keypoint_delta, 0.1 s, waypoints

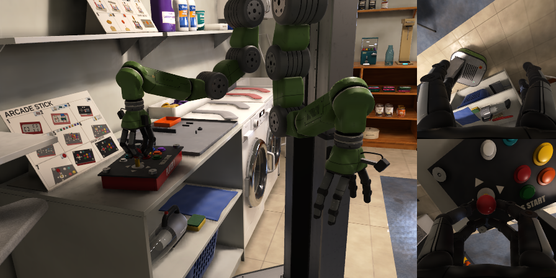R -244 370 1081, 0 100 0, 64 0 77, 28, tips 18 -22 147, 18 22 147, -18 10 143, -18 -9 143. L 298 402 734, 0 100 0, -79 0 -62, 126, tips 18 74 147, 18 -74 147, -18 -74 147, -18 74 147. Base. Camera 477, -1 29 96, 100 5 0

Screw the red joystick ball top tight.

R486500494497500537503500463t500514495i500481494m500494498r500506497 L500500501501500501502499499 B500500500
